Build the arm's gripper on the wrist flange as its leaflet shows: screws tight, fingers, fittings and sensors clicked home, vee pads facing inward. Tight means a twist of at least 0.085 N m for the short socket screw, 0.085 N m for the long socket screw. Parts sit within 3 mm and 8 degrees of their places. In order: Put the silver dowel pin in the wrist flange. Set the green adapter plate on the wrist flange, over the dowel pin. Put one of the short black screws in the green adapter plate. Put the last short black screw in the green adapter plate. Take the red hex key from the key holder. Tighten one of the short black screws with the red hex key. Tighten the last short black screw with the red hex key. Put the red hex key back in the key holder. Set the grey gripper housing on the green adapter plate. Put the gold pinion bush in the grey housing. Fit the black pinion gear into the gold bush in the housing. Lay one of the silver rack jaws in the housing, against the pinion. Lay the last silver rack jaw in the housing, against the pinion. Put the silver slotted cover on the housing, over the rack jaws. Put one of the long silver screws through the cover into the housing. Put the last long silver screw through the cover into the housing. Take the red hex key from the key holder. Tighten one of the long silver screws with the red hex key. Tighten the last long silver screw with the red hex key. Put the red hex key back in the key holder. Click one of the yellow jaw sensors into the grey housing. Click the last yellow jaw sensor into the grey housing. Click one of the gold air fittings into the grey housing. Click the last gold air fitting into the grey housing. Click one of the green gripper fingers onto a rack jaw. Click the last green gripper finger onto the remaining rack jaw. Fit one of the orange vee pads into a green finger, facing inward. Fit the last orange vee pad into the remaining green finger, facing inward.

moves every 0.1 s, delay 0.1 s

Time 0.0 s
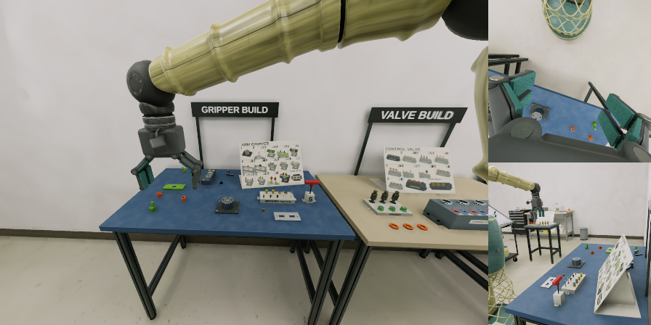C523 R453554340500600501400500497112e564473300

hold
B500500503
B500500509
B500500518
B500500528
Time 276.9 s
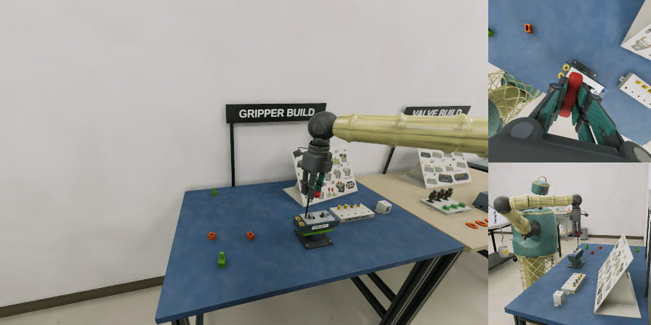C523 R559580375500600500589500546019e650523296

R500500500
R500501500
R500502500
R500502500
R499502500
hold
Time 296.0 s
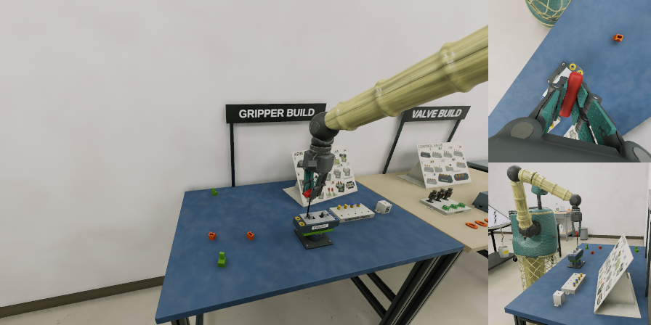C523 R560581375500600500432500573019e603472276

R499500500500444500500e542529512
R499499500500443500500
R499501500500443501500e536530513
R499501500499444501500
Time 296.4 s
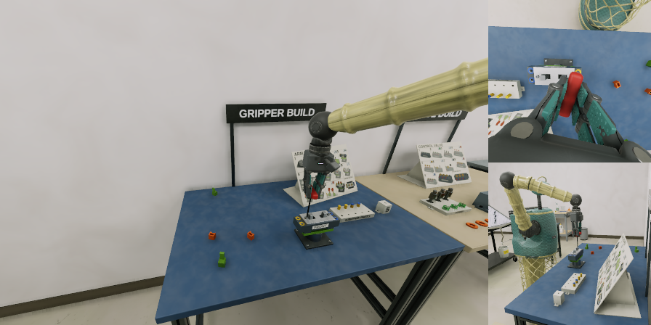C523 R560580375500600500400500494019e622484281

R499500500500444500500e528529513
R498500499500443500500
R498501499500445501500e522527511
R498500500500446501500
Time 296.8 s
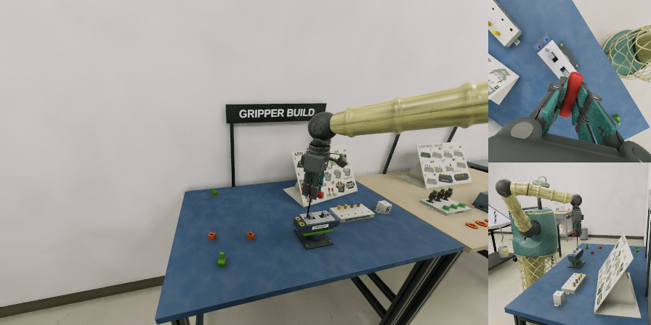C523 R559581375501600500440500420019e635497286

R499500500500446500500e517525510
R498500500500446500500
R499500500500446501500
R499500499500446501500e513521508
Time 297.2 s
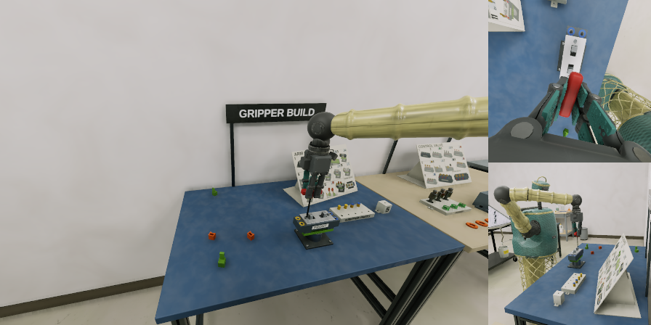C523 R559581375500600500529500404019e644510291

R499500499500447500500
R500500500500448500500e509519508
R499500500500448501500
R500500500500449501500
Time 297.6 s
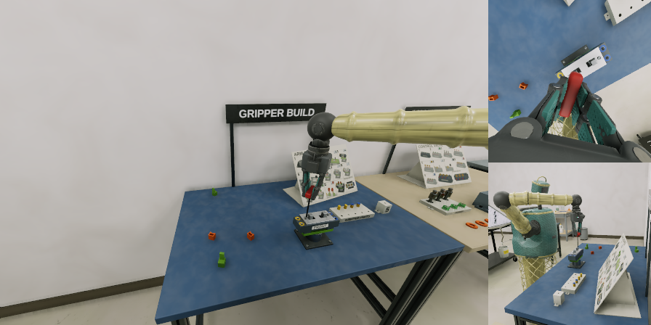C523 R559581375500600500590500456019e648519295

R500500500500452500500e506515507
R499500499500459500500
R499500500500470500500
R499499500500485500500
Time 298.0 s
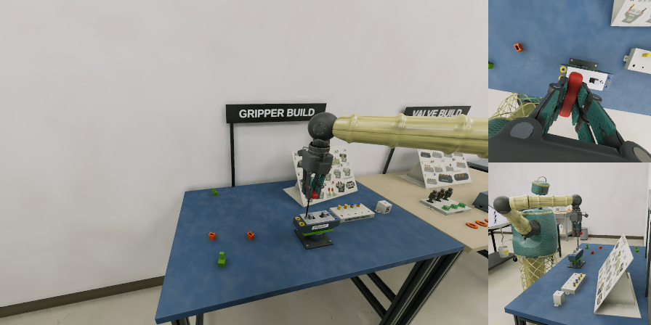C523 R559581375500600500598500522019e650524297

hold
hold
R500500500500500500500
hold
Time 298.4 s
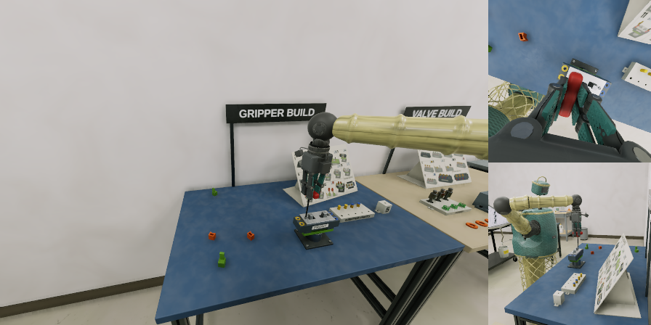C523 R559581375500600500595500530019e650524297

hold
R499501499
R499503499
R499503499
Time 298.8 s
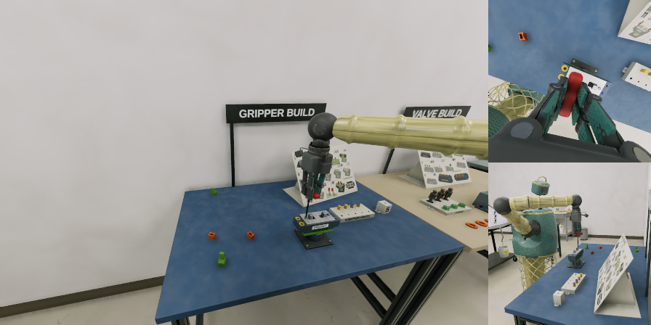C523 R559581375500600501595500530019e651524297

R500503499499501500500
R500502499499508500500
R500501499499518500500
R500501499499532499500e496493498
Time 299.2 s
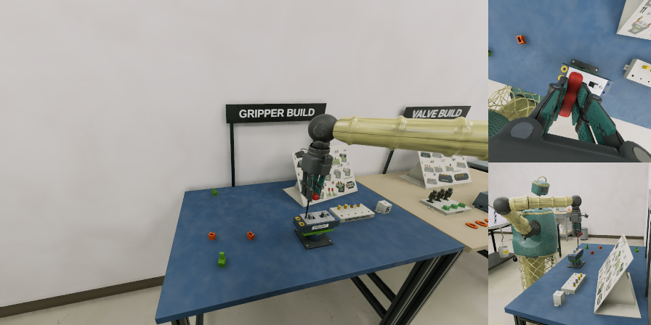C523 R559582375499600501598500521019e651524296

R499501499499545499500
R500501500499551499500
R500501499499553499500e492483495
R500501499499554499500
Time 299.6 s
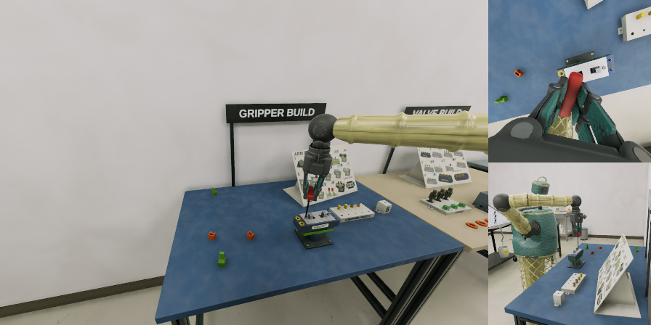C523 R559582375499600501584501446019e648517294

R500501500498554499500e489481495
R500501499498553499500
R500501499498553498500e487479494
R501501499498554498500
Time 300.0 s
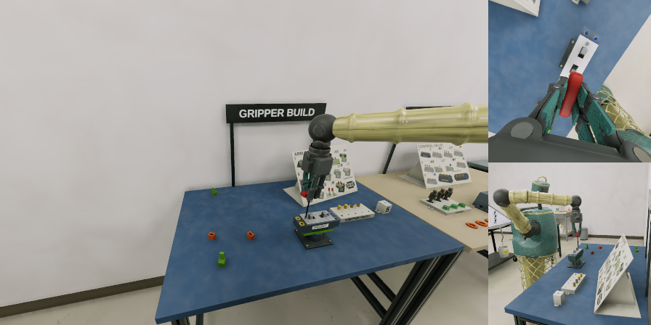C523 R559582375499600501518501402019e644509290

R501501499498554499500e483477493
R501501499498555498500
R501501499498554498500e478473493
R501501499498554498500
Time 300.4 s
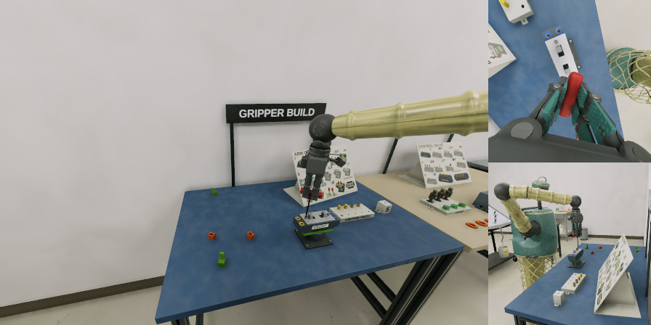C523 R559582375498600501448500414019e639502287

R501501498498554498500e474472492
R501501498498554498500
R501501498497554498500e467471492
R501501498497554498500
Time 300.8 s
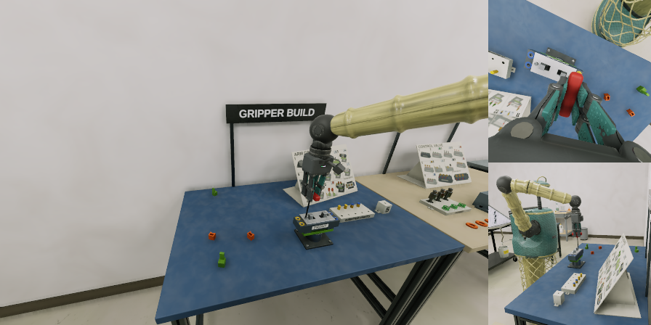C523 R559582375498600502400498491019e626487281

R501500498497553498500e461471492
R501500498497554498500
R501500498498554498500e454472493
R501500498498554498500
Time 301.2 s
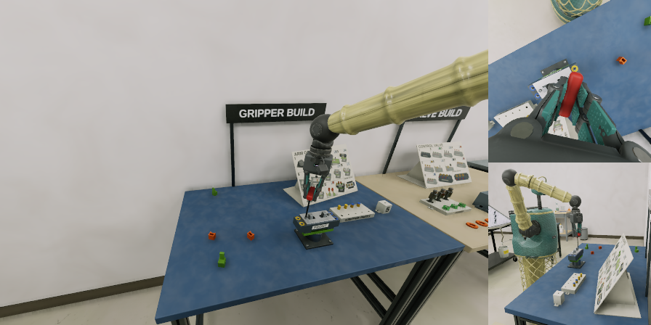C523 R560582375498600501425498566019e610475277

R501500498498554498500
R501500498498554498500e445477495
R501500498498553498500
R501500499498547498500
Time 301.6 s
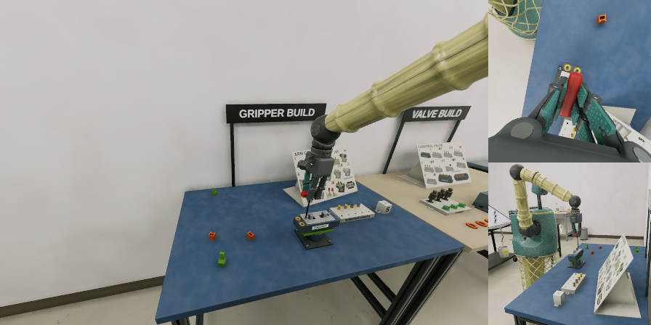C523 R560583375498600501487499599019e594468274

R501499499498538497500e453489499
R501499499499523497500
hold
R501499499
